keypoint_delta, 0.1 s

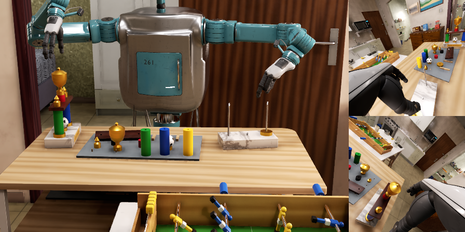R -451 300 1930, 0 100 0, -18 0 -98, 96, tips 15 -12 123, 21 106 124, 4 106 125. L 313 422 1775, -35 91 23, 55 0 83, 39, tips 15 -9 124, 15 -84 125, 6 -43 74. Base. Camera 617, 0 27 96, 100 1 0

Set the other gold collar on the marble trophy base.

R500500500 L448490507487500498497500482t501500500i500499500m500500501
